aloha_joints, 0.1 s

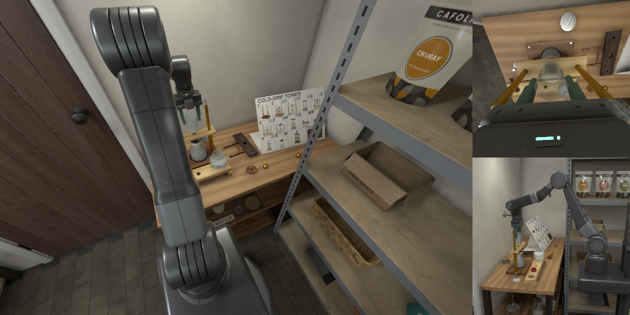R joints 8 39 69 0 72 -8, 603 -147 979, 0 0 -100, -1 -100 0, 58. Torso joints 417. Base. Camera -96 -35 1458, 61 -29 -73, -43 -90 0
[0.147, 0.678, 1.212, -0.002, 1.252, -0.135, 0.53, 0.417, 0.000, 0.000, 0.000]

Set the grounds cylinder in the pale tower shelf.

[0.147, 0.696, 1.234, -0.002, 1.212, -0.131, 0.44, 0.417, 0.000, 0.000, 0.000]
